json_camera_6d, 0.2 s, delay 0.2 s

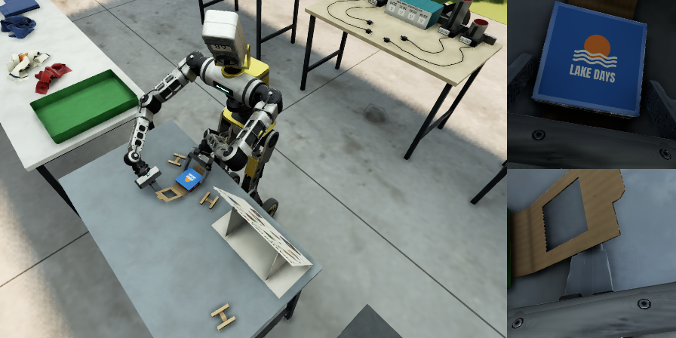R -428 115 1471, 56 79 23, -66 60 -46, 0. L -290 27 1530, -45 86 25, -76 -51 40, 110. Base. Camera 1256, 0 -61 -79
{"right": {"position": [-0.428, 0.115, 1.471], "rotation": [0.501, -0.105, -0.859, -0.657, 0.600, -0.456], "gripper": 0.000}, "left": {"position": [-0.290, 0.027, 1.530], "rotation": [-0.469, 0.010, -0.883, -0.761, -0.511, 0.399], "gripper": 0.110}, "base": [0.000, 0.000, 0.000]}

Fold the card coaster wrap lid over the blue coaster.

{"right": {"position": [-0.428, 0.115, 1.471], "rotation": [0.500, -0.105, -0.860, -0.657, 0.600, -0.456], "gripper": 0.000}, "left": {"position": [-0.292, 0.033, 1.537], "rotation": [-0.469, 0.009, -0.883, -0.760, -0.513, 0.399], "gripper": 0.110}, "base": [0.000, 0.000, 0.000]}
